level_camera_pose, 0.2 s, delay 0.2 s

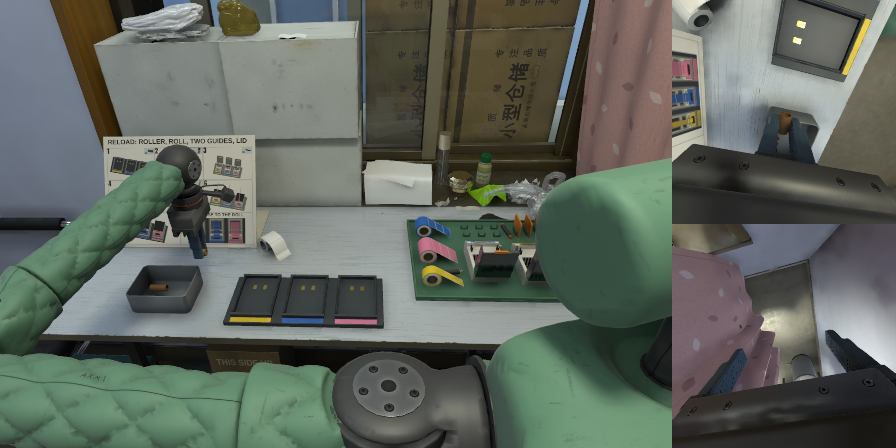R 842 448 921, 0 100 0, 100 0 -6, 110. L -332 604 816, 0 100 -1, -6 -1 -100, 15. Base. Camera 726, -2 56 83, 100 4 0
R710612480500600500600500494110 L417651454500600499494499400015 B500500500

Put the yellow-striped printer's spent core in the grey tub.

R711612480 L403658454500600500494500400010
